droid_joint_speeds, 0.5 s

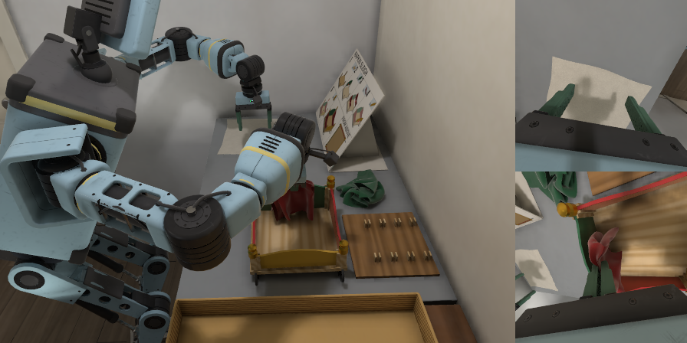R joints 119 48 -82 97 -81 79 -119, 557 -199 918, 7 34 -94, -21 -92 -35, 3. L joints 128 44 -101 98 94 -83 -49, 538 232 864, -1 0 -100, -98 21 0, 90. Torso joints 354. Base. Camera 351 -964 1527, 12 81 -58, 98 -20 -7

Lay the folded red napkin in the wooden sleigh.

[-0.12, 0.17, 0.03, 0.05, 0.03, -0.11, -0.15, 0.98, 0.00, 0.00, 0.00, 0.00, 0.00, 0.00, 0.00, 0.18, 0.000, 0.000, 0.000, 0.000]
